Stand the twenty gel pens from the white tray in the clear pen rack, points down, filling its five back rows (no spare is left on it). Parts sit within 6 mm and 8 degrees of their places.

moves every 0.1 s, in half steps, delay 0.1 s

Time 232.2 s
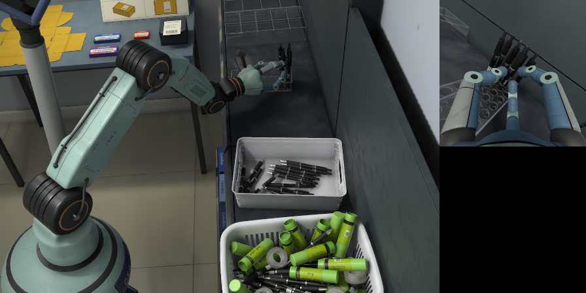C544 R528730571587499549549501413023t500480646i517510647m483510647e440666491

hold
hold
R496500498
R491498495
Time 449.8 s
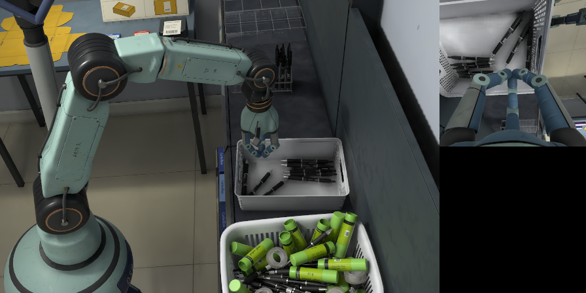C544 R506724475500600500421500562000t500490647i507503648m493503648e429634446

Rt500504498i494498497m506497497
Rt500505497i492496496m508496496
R500500500i493496496m507496496
R505498494500504500500t500503498i495498497m505497497
R509492487500510500500t500495499i503502498m497502498
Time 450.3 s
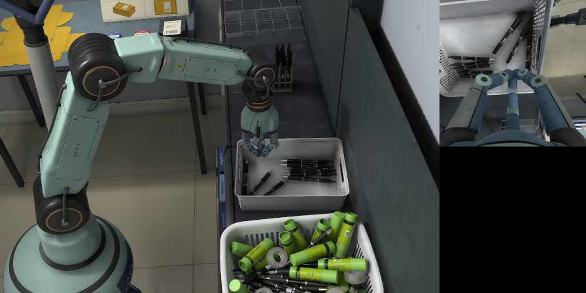C544 R507724474500600500422500562000t500492647i506503648m494503648e429634446

R514488481500516500500t500489500i511507499m489506499
R518486478500520500500t500487500i512508499m488508499
R519486476500520500500
R516486478500518500500
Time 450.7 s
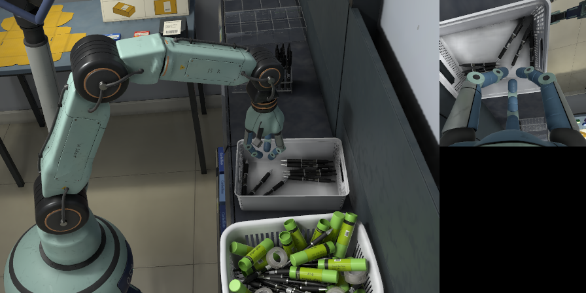C544 R510721470500600500431500572023t500479647i516510646m484510646e431635445

R510492485500512500500
R505496494
Ri501500500m499500500
hold
